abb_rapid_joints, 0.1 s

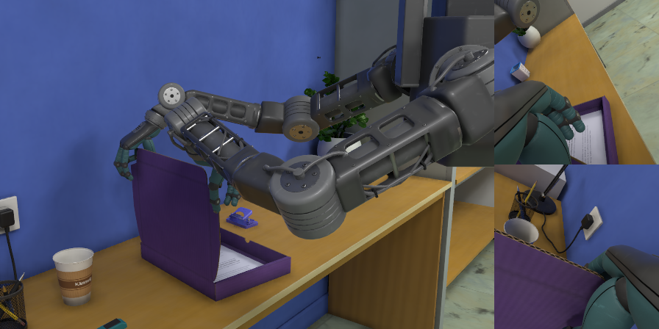R joints 55 27 -31 62 52 -70 -17, 725 -275 993, -1 -1 -100, 89 46 -1, 32, tips 15 23 123, 24 69 125, 6 71 124, -10 40 61. L joints 58 19 -60 86 89 -85 -58, 477 -25 995, 0 0 -100, 43 90 0, 42, tips 15 -18 124, 25 -75 126, 6 -75 126, -10 -40 66. Torso joints 400. Base. Camera 368 1159 1374, 5 -97 -24, -100 -5 -1
T_ROB_R: MoveAbsJ [54.6,27.0,-30.8,61.6,51.8,-69.5,-17.0], vmax, fine, tool0;
T_ROB_R: g_MoveTo 31.7;
T_ROB_R: Set_thumb [14.8,23.2,123.4];
T_ROB_R: Set_index [23.8,68.5,125.1];
T_ROB_R: Set_middle [5.8,71.4,124.1];
T_ROB_R: Set_ring [-9.9,40.1,60.9];
T_ROB_L: MoveAbsJ [58.0,19.1,-59.7,86.3,89.5,-85.0,-58.2], vmax, fine, tool0;
T_ROB_L: g_MoveTo 42.3;
T_ROB_L: Set_thumb [15.0,-18.0,123.6];
T_ROB_L: Set_index [24.6,-75.2,125.5];
T_ROB_L: Set_middle [5.8,-75.4,125.5];
T_ROB_L: Set_ring [-10.0,-39.9,66.0];
Set_torso [400.3];
Set_base [0.0,0.0,0.0];

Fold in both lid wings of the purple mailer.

T_ROB_R: g_MoveTo 40.3;
T_ROB_R: Set_thumb [15.4,18.8,123.7];
T_ROB_R: Set_index [23.8,75.0,125.0];
T_ROB_R: Set_middle [5.8,73.7,124.8];
T_ROB_R: Set_ring [-9.9,40.2,65.3];
T_ROB_L: g_MoveTo 41.8;
T_ROB_L: Set_thumb [15.0,-17.9,124.0];
T_ROB_L: Set_index [23.7,-74.7,125.6];
T_ROB_L: Set_middle [5.5,-75.3,125.9];
T_ROB_L: Set_ring [-10.1,-40.1,65.7];
Set_base [-0.1,-0.1,0.0];
